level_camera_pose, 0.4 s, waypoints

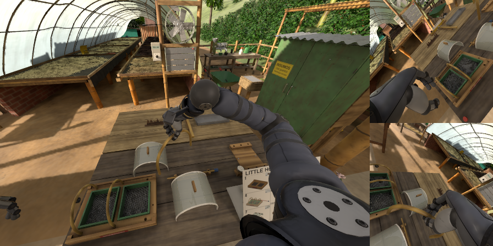R -43 327 341, -2 100 1, -74 -2 67, 6, tips 15 35 124, 24 56 126, 7 56 125, -10 43 56, -22 42 50. L -466 397 81, 0 100 0, -12 0 -99, 29, tips 15 -25 124, 24 -69 125, 6 -69 125, -10 -40 66, -22 -39 60. Base. Head -28 38. Camera 775, 0 62 78, 100 0 0
R489582335498600501426498567006t500500500i500500500m500500500r500500500l500500500 L383599270500600500488500401029t500500500i500500500m500500500r500500500l500500500 B500500500 E500500

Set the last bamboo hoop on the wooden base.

R464600325496600500404496528000t502514495i498492497m499494497 L384599270500600500488500401029i500501500
